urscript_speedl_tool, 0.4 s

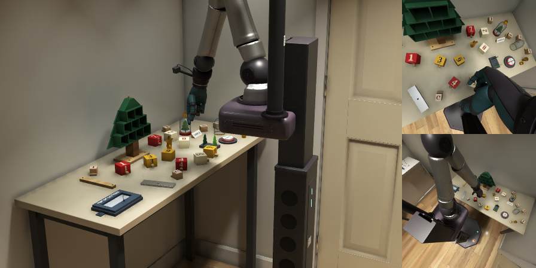R -51 659 2201, -10 86 -50, -18 48 86, 31, tips 15 15 125, 15 78 126, 6 44 75, -10 40 66, -21 39 59. Base. Camera 863, 0 31 95, 100 1 0

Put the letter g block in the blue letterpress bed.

speedl(in_tool([0.075, -0.043, 0.192, -0.32, -0.27, -0.31]), a=5)
rq_move(174)
set_thumb([0.000, 0.000, 0.000])
set_index([0.000, 0.000, 0.000])
set_middle([0.000, 0.000, 0.000])
set_ring([0.000, 0.000, 0.000])
set_little([0.000, 0.000, 0.000])
set_base([0.000, 0.000, 0.000])
